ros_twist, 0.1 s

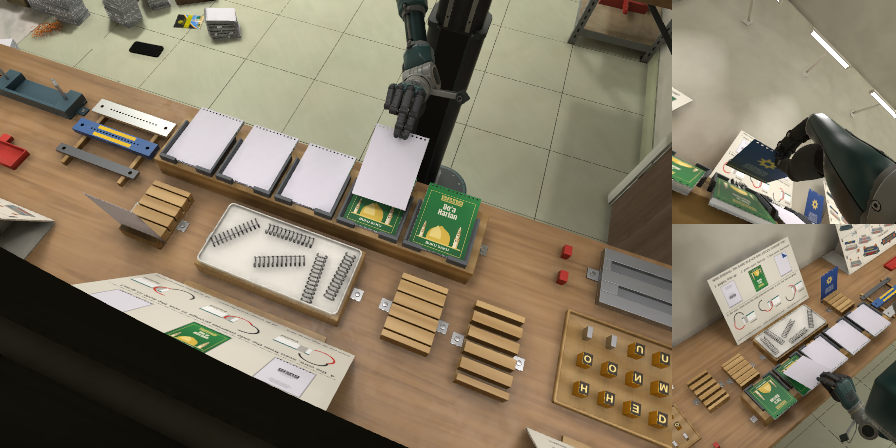R 341 -15 147, 97 1 -25, 25 -1 97, 0, tips 15 41 124, 23 51 125, 6 52 125, -10 43 56, -22 42 51. Base. Camera 935 83 817, -46 -18 -87, -38 93 1

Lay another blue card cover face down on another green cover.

twist: {linear: {x: 0.003, y: 0.005, z: -0.013}, angular: {x: 0.01, y: -0.07, z: -0.01}}
gripper: {position: 0.000}
thumb: {thumb_x: 0.000, thumb_y: 0.000, thumb_z: 0.000}
index: {index_x: 0.000, index_y: 0.000, index_z: 0.000}
middle: {middle_x: 0.000, middle_y: 0.000, middle_z: 0.000}
ring: {ring_x: 0.000, ring_y: 0.000, ring_z: 0.000}
little: {little_x: 0.000, little_y: 0.000, little_z: 0.000}
cmd_vel: {linear: {x: 0.000, y: 0.000}, angular: {z: 0.00}}
